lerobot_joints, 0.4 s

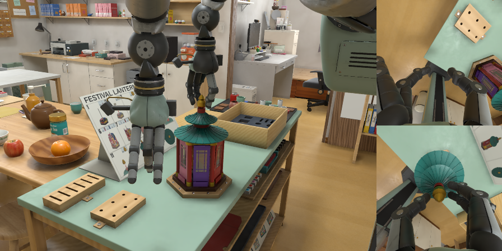R joints 129 4 -130 113 -43 24 -130, 443 -16 1077, -1 0 -100, 82 -58 0, 35, tips 0 -27 145, 23 25 147, 0 25 147, -23 100 131. L joints 117 57 -128 126 -70 2 -88, 419 301 1022, 0 1 -100, 47 -88 -1, 33, tips 0 26 144, 23 -103 129, 0 -24 147, -23 -103 129. Torso joints 841. Base. Camera 78 792 1310, 43 -84 -33, -89 -46 1
{"right_j1.pos": 129.1, "right_j2.pos": 4.2, "right_j3.pos": -130.0, "right_j4.pos": 113.3, "right_j5.pos": -42.8, "right_j6.pos": 23.5, "right_j7.pos": -129.9, "right_grip.pos": 28, "right_thumb_x.pos": 0.0, "right_thumb_y.pos": -27.3, "right_thumb_z.pos": 144.9, "right_index_x.pos": 23.0, "right_index_y.pos": 25.2, "right_index_z.pos": 146.7, "right_middle_x.pos": 0.0, "right_middle_y.pos": 25.3, "right_middle_z.pos": 146.7, "right_ring_x.pos": -23.0, "right_ring_y.pos": 100.3, "right_ring_z.pos": 131.3, "left_j1.pos": 116.6, "left_j2.pos": 57.5, "left_j3.pos": -128.3, "left_j4.pos": 125.7, "left_j5.pos": -69.9, "left_j6.pos": 2.1, "left_j7.pos": -88.2, "left_grip.pos": 26, "left_thumb_x.pos": 0.0, "left_thumb_y.pos": 26.3, "left_thumb_z.pos": 144.5, "left_index_x.pos": 23.0, "left_index_y.pos": -102.7, "left_index_z.pos": 129.1, "left_middle_x.pos": 0.0, "left_middle_y.pos": -24.4, "left_middle_z.pos": 146.7, "left_ring_x.pos": -23.0, "left_ring_y.pos": -102.5, "left_ring_z.pos": 129.3, "t1.pos": 840.9, "forward.pos": 0.0, "left.pos": 0.0, "turn_left.pos": 0.0}

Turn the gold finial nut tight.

{"right_j1.pos": 130.9, "right_j2.pos": 3.1, "right_j3.pos": -132.5, "right_j4.pos": 113.3, "right_j5.pos": -39.5, "right_j6.pos": 24.4, "right_j7.pos": -157.6, "right_grip.pos": 20, "right_thumb_x.pos": 0.0, "right_thumb_y.pos": -22.3, "right_thumb_z.pos": 144.9, "right_index_x.pos": 23.0, "right_index_y.pos": 20.2, "right_index_z.pos": 146.7, "right_middle_x.pos": 0.0, "right_middle_y.pos": 20.3, "right_middle_z.pos": 146.7, "right_ring_x.pos": -23.0, "right_ring_y.pos": 103.2, "right_ring_z.pos": 128.5, "left_j1.pos": 116.5, "left_j2.pos": 57.4, "left_j3.pos": -128.3, "left_j4.pos": 125.7, "left_j5.pos": -69.8, "left_j6.pos": 2.1, "left_j7.pos": -88.2, "left_grip.pos": 26, "left_thumb_x.pos": 0.0, "left_thumb_y.pos": 26.2, "left_thumb_z.pos": 144.5, "left_index_x.pos": 23.0, "left_index_y.pos": -102.8, "left_index_z.pos": 129.4, "left_middle_x.pos": 0.0, "left_middle_y.pos": -25.2, "left_middle_z.pos": 146.0, "left_ring_x.pos": -23.0, "left_ring_y.pos": -101.9, "left_ring_z.pos": 128.8, "t1.pos": 841.1, "forward.pos": -0.2, "left.pos": 0.0, "turn_left.pos": 0.0}
